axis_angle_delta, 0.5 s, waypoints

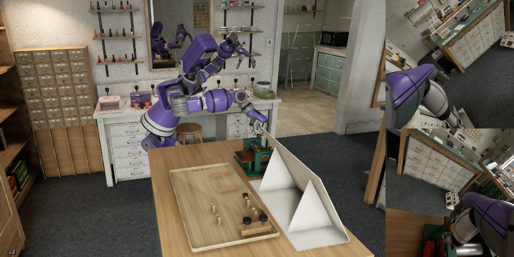R 575 -328 997, 0 0 -100, 100 10 0, 13, tips 14 27 124, 15 66 125, 6 45 63, -10 43 56. L 402 380 1205, 0 0 -100, -94 -34 0, 96, tips 15 12 123, 21 -106 124, 4 -106 125, -13 -107 122. Base. Camera 679 -1718 1580, -29 88 -37, 95 30 -2

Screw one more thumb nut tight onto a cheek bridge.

right position: -0.9 -3.1 0.0; rotation: 0.00 0.12 0.99 0.8; gripper: 1.5; thumb: 0.0 -0.2 0.0; index: 0.0 0.2 0.0; middle: 0.0 -0.1 1.0; ring: 0.0 -0.2 0.9
left position: 0.0 -0.1 0.0
base: 0.0 0.0 0.0
